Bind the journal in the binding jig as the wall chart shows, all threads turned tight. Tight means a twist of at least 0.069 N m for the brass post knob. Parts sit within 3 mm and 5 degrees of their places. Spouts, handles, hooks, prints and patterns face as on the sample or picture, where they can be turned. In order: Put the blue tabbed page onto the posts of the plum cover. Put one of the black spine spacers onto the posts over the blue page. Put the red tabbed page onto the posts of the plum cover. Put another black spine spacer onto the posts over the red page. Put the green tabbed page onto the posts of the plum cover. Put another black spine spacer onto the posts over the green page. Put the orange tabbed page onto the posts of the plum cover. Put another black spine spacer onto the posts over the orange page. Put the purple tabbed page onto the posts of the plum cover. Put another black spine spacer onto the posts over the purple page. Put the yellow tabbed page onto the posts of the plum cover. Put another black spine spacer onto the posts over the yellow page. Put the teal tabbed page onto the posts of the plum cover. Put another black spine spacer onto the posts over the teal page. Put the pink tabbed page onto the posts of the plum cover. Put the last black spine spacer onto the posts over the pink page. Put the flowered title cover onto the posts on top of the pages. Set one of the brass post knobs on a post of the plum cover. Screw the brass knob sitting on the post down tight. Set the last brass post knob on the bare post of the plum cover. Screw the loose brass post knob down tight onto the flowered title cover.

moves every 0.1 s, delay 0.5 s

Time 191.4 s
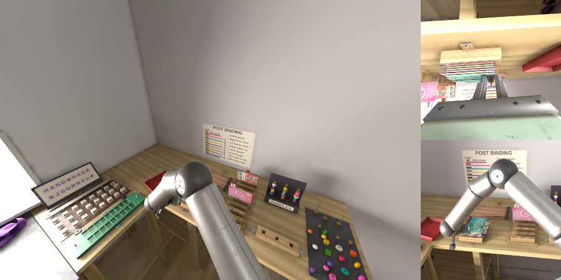C527 R458669400535560572410500543019e490568323

hold
R500497499500501501500
R500492497
R504484494499503502500
R510479492498506504500
R519477492497509507500
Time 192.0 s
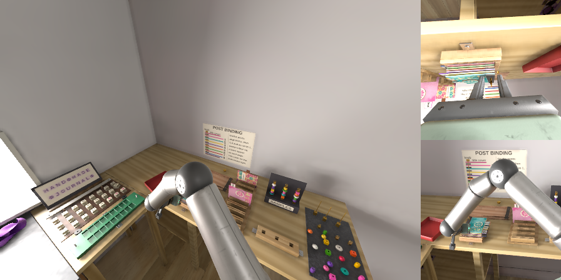C527 R458669400535560572410501543029e490568323

R526477492497511509489
R533479493496512509500
R537482493495512509500
R540485494495512510500
R541487495495513510500
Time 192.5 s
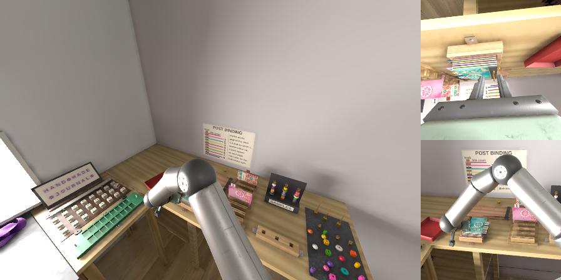C527 R462660397537565567414496551029e496561320

R541489496495513510500
R541491497496513510500
R541493497496513510500
R539495497496513510500
R537496498496513510500
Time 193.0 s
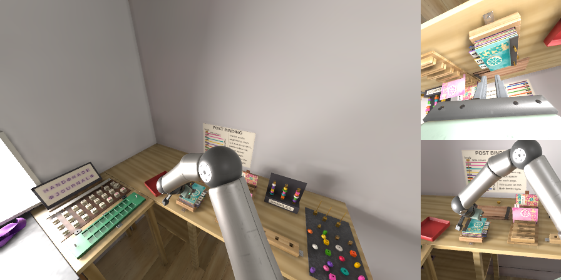C527 R483651394537577552430486570018e511549314

R535496499496513510500
R534497499497513510500
R533499499497513510500e523497497
R531500500497512510500
R530500501497512511500
